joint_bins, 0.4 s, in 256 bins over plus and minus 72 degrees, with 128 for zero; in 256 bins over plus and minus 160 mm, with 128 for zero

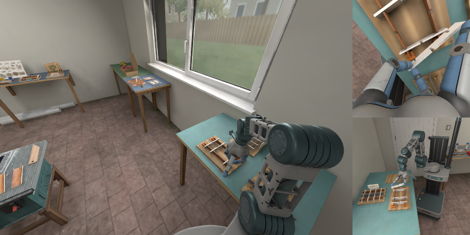R joints 59 -43 3 124 1 52 120, 437 -226 88, 0 -1 -100, -72 -69 0, 0, tips 0 -9 156, 128 0 134, 0 9 157, -126 0 136. Torso joints 543. Base. Camera 28 153 712, 81 -9 -57, -11 -99 0

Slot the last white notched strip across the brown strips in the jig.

113 131 142 115 130 128 164 0 128 128 128 128 128 128 128 128 128 128 128 128 128 128 128 128
